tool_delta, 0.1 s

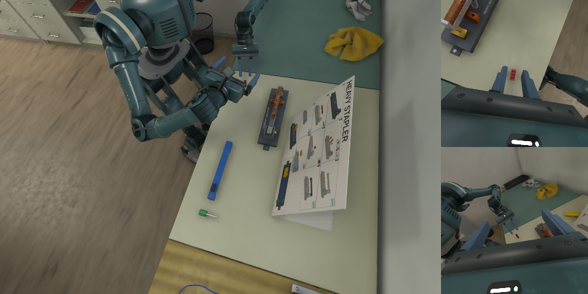R -2 548 568, 47 20 86, 85 16 -50, 110. L 21 784 781, -4 83 -55, -100 1 8, 30. Base. Camera 851, -10 88 47, 99 11 0

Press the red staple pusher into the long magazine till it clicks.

R500500500 L496501507500499500500 B500500500
